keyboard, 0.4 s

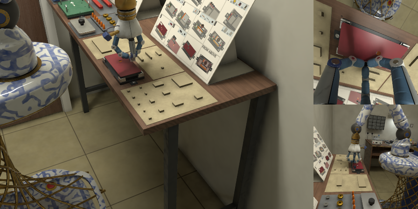R -99 595 1064, 1 100 -1, -29 1 96, 9, tips 0 -12 132, 11 6 132, -11 6 132. Base. Camera 1436, -1 60 80, 100 2 0

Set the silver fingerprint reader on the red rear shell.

> a31 f5 w4 x9
